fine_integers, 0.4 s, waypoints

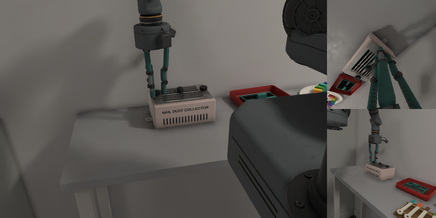R 587 245 100, 1 -1 -100, 6 100 -1, 31. Camera -187 321 417, 89 -11 -44, -15 -99 -5
58728,24502,9964,895,31335,-103,3065

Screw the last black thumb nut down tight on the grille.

58707,24526,9958,569,31340,-111,1966
